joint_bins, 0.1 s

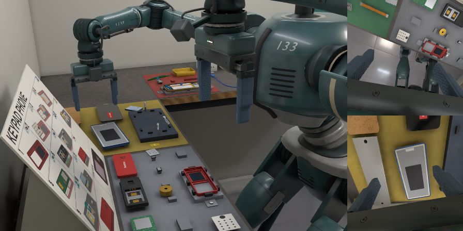R joints 117 62 -114 99 -77 88 -55, 457 -341 97, -1 1 -100, -100 2 1, 98. L joints 137 48 -107 110 125 -98 60, 367 197 248, 0 0 -100, 0 -100 0, 110. Torso joints 272. Base. Camera 699 734 475, -38 -85 -37, -91 42 -3

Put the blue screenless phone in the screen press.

123 129 127 129 125 123 128 227 128 128 128 128 128 128 128 255 128 128 128 128
